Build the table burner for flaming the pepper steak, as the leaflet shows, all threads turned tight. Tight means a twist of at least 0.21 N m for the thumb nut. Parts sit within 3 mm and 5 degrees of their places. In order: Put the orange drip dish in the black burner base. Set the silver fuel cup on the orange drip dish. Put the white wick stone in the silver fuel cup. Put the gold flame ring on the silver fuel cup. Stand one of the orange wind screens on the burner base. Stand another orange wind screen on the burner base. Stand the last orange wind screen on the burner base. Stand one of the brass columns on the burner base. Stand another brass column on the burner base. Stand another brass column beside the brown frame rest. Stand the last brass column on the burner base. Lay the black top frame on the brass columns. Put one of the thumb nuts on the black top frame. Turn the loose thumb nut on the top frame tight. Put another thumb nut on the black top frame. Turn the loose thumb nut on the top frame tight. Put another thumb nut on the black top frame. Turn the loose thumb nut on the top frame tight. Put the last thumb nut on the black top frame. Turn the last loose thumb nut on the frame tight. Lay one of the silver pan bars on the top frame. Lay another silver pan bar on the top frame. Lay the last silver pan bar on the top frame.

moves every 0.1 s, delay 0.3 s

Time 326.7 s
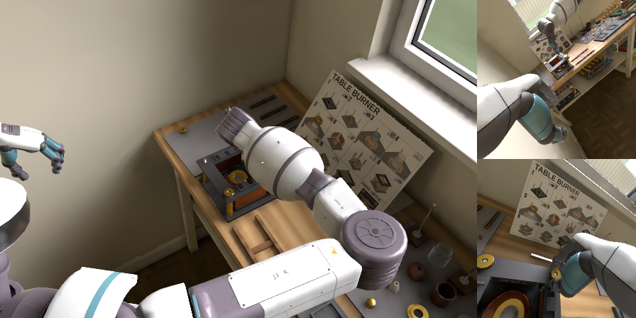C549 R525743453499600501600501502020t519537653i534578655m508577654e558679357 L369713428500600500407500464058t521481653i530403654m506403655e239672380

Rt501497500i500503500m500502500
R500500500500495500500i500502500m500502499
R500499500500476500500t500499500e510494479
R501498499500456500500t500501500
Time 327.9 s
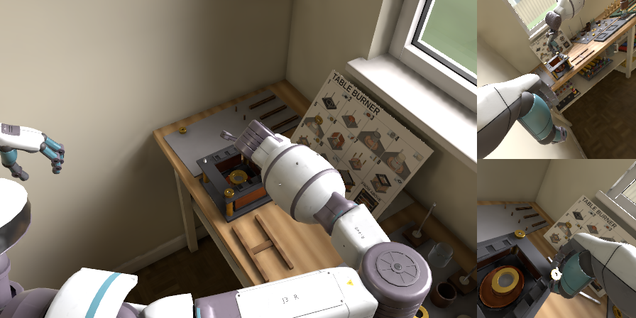C549 R525742453501600498548501588027t521534653i534582655m509581654e567678327 L369713428500600500407500464058t521481653i530403654m506403655e239673380

R502499501501463502500
R502500501500464502500e500499500
R502500501500464501500
R501500501500464501500
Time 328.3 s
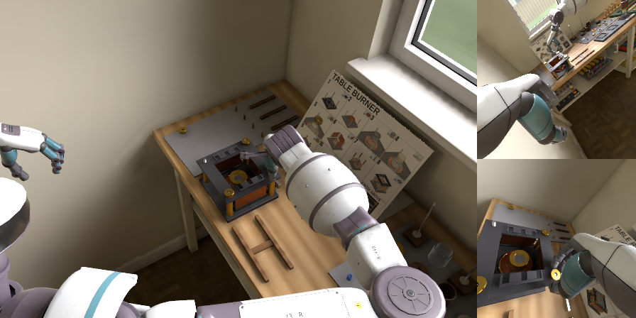C549 R525742452502600500494501600028t521534653i534582655m509582655e568678320 L369713428500600500407500464058t521481653i530403654m506403655e239672380

R501499501500464501500
R500500501500462501500e496501525
R500500501500459500500
R500500501499455500500
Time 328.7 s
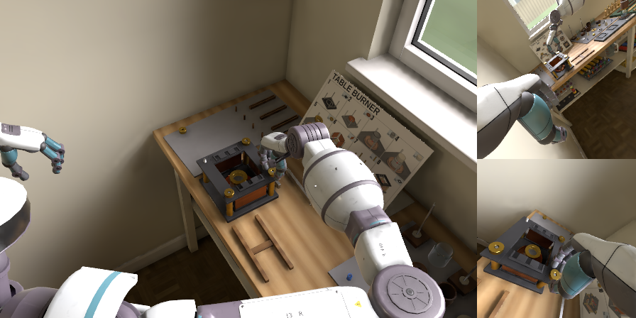C549 R526742452501600500447500585028t521534653i534582655m509582655e568678324 L369713428500600500407500464058t521481653i530403654m506403655e239672380

R500501501499450500500e488504548
R499501501499445500500
R499501502499443500500e479502561
R499502502498442499500t500502500i500496500m500497500
